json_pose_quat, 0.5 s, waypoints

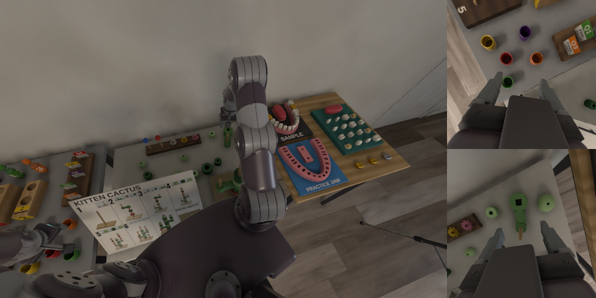R 501 -377 148, 14 -8 -99, -48 -87 0, 78. L 345 432 187, 33 28 -90, 65 -76 0, 78. Base. Head -31 57. Camera 2 -36 828, 47 -28 -84, -52 -86 0
{"right": {"position": [0.501, -0.377, 0.148], "rotation": [0.020, 0.965, -0.249, 0.077], "gripper": 0.078}, "left": {"position": [0.345, 0.432, 0.187], "rotation": [0.077, -0.916, -0.336, -0.206], "gripper": 0.078}, "base": [0.000, 0.000, 0.000], "head": [-0.544, 0.990]}

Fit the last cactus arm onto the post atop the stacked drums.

{"right": {"position": [0.552, -0.405, 0.055], "rotation": [0.002, 0.954, -0.299, 0.005]}, "left": {"rotation": [0.077, -0.916, -0.337, -0.206]}}
